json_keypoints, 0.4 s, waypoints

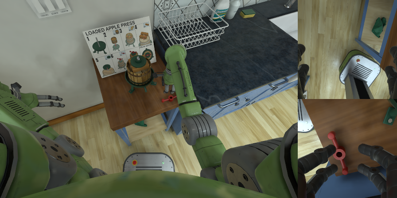R 515 -106 911, 0 2 -100, 99 11 0, 34, tips 18 -25 146, 18 25 146, -18 25 146, -18 -25 146. L 340 485 991, 15 -4 -99, 48 -87 10, 126, tips 18 74 147, 18 -74 147, -18 -74 147, -18 74 147. Base. Head 0 62. Camera 97 1 1561, 47 0 -88, 0 -100 0
{"right": {"points": [515.3, -108.3, 1031.3, 488.9, -109.0, 911.2, 542.1, -103.1, 911.4], "thumb": [18.3, -24.8, 146.1], "index": [18.4, 24.7, 146.1], "middle": [-18.4, 24.6, 146.0], "ring": [-18.4, -24.7, 146.5]}, "left": {"points": [322.8, 489.0, 1109.3, 375.5, 421.1, 998.2, 304.9, 548.0, 983.1], "thumb": [18.4, 74.0, 146.6], "index": [18.4, -74.1, 146.5], "middle": [-18.4, -74.1, 146.5], "ring": [-18.4, 74.1, 146.5]}, "base": [0.0, 0.0, 0.000], "head": [0.000, 1.083]}

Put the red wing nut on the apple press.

{"right": {"points": [496.7, -143.3, 987.9, 471.0, -151.3, 867.9, 521.0, -131.8, 867.9], "thumb": [18.3, -24.3, 146.1], "index": [18.4, 24.8, 146.0], "ring": [-18.4, -25.5, 146.4]}, "left": {"points": [322.7, 488.8, 1109.4, 375.5, 420.9, 998.3, 304.8, 547.9, 983.3]}, "base": [0.1, 0.0, 0.000]}
